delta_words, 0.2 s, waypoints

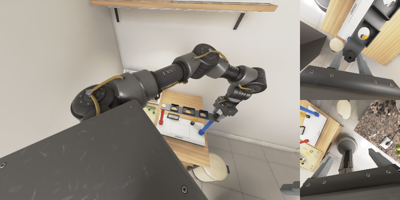R 340 297 -53, 0 100 0, 53 0 -85, 110. L 424 537 346, 0 100 0, -7 0 100, 45. Base. Head 58 49. Camera 833, 0 75 66, 100 0 0

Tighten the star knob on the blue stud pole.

R right 0 L right 1 tipaway 0 close 40 B500500500 E499500
